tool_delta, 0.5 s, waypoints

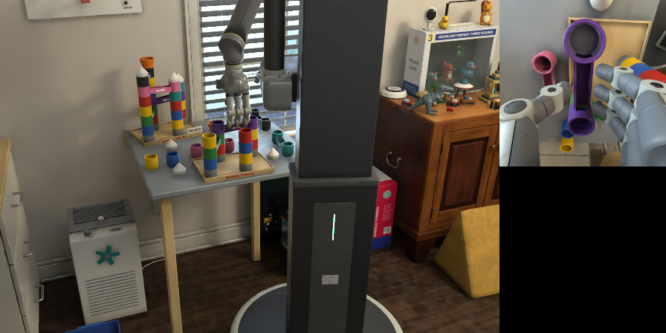R -62 640 1780, 0 100 -1, 33 0 -94, 29, tips 0 -27 176, 30 25 178, 0 25 178, -30 26 178. Base. Camera 1526, -1 42 91, 100 1 0

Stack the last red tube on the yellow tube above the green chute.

R567527449499508531529t500485500i500515500m500514500r500513500 B500500500
